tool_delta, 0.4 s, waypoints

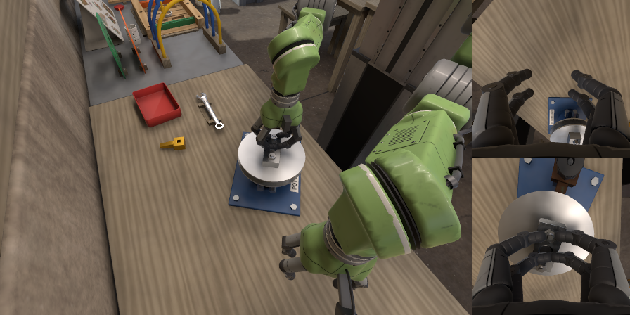R 102 484 404, 0 100 0, 99 0 12, 12, tips 18 -14 131, 18 14 131, -18 6 129, -18 -6 130. L 134 441 91, 0 100 0, -98 0 17, 62, tips 18 39 147, 18 -39 146, -18 -39 146, -18 39 146. Base. Camera 1416, 0 80 60, 100 0 0

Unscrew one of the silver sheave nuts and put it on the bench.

R507514500500500396488t500506497i500491495m500492497r500508496 L500500500500500500501t500500500i500500500m500500500r500500500 B500500500
